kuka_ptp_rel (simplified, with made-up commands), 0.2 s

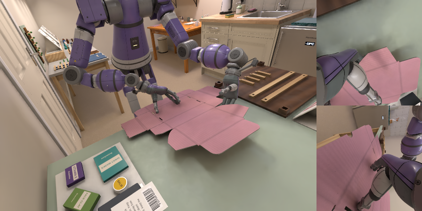R joints 37 39 -63 113 6 -30 -30, 404 -8 795, 73 4 -68, -4 100 2, 96, tips 14 -13 122, 18 106 124, 4 106 125, -13 107 122. L joints 55 6 13 61 40 -85 92, 613 154 856, 34 -92 -18, -6 -22 97, 96, tips 15 12 123, 21 -106 124, 4 -106 125, -12 -106 121. Torso joints 469. Base. Camera 1016 -284 1261, -78 29 -56, 43 89 -14

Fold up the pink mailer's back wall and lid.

R: GRIP(95.7)
R: SET_thumb({thumb_x 1.0, thumb_y 2.1, thumb_z 0.1})
R: SET_index({index_x 1.4, index_y 0.0, index_z 0.2})
L: GRIP(95.6)
L: SET_ring({ring_x -0.9, ring_y -0.9, ring_z 1.1})
